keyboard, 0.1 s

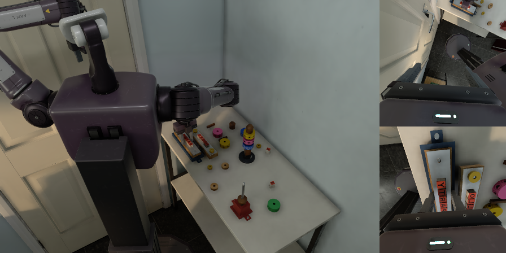R -74 1184 1149, 5 99 -9, 87 0 49, 41. L -413 643 1035, 0 100 0, 70 0 -71, 110. Base. Camera 1227, -4 69 73, 100 5 0

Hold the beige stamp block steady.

R> a2 f1 w1 x10
